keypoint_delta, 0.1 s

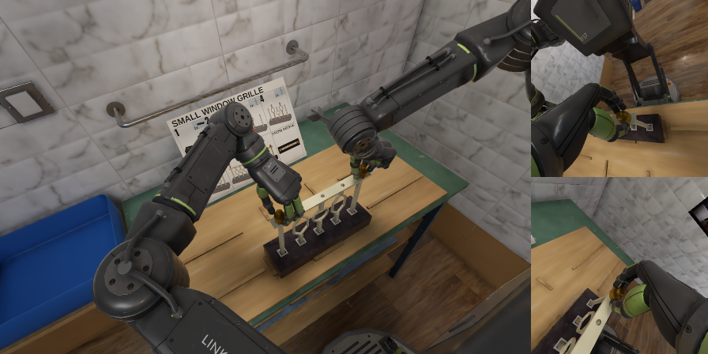R 190 497 446, 0 100 1, 77 -1 64, 24, tips 15 27 124, 24 65 125, 6 67 125, -10 43 56, -22 41 51. L -16 492 329, 0 100 -1, -82 1 58, 25, tips 15 -26 124, 24 -66 126, 6 -66 125, -10 -42 56, -22 -41 51. Base. Camera 731, -7 74 66, 100 10 0

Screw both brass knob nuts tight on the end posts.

R500500500497500497503500503t500498500i500502500m500502500r500500500l501499501 L500500500495501503503501498t499502500i500497500m500497500r500500503l500501502 B500500500
